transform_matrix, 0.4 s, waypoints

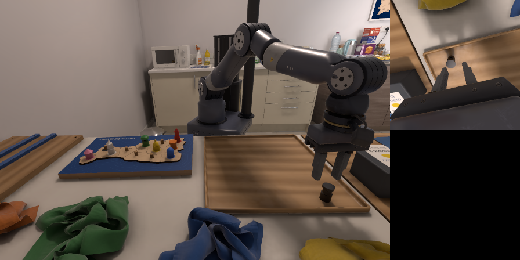R 473 480 879, 0 -1 -100, 49 -87 1, 37. Base. Camera 944 394 1170, -80 -45 -40, -47 88 -4
matrix: 0.870 0.494 -0.002 0.473 0.494 -0.870 -0.009 0.480 -0.006 0.007 -1.000 0.879; gripper: 0.037
base: 0.000 0.000 0.000

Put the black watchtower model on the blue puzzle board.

matrix: 0.869 0.494 -0.001 0.473 0.494 -0.869 -0.005 0.492 -0.003 0.004 -1.000 0.868
